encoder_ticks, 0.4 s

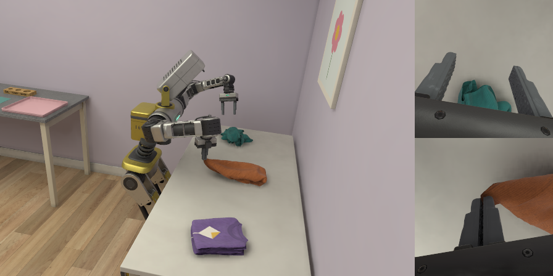R joints 108 13 -106 123 -81 71 -18, 274 -1 875, 0 0 -100, 83 56 0, 2. L joints 110 89 -84 111 -62 95 -76, 351 343 1031, 15 -40 -90, -95 21 -25, 66. Torso joints 335. Base. Camera 514 -1608 1735, -13 90 -41, 98 18 8
3278,2191,844,3447,1128,2855,1848,2,3294,3057,1096,3316,1344,3129,1185,66,335,0,0,2048

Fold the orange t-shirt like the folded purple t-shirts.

3293,2205,858,3457,1128,2864,1811,0,3294,3057,1097,3317,1344,3129,1186,66,336,0,0,2048
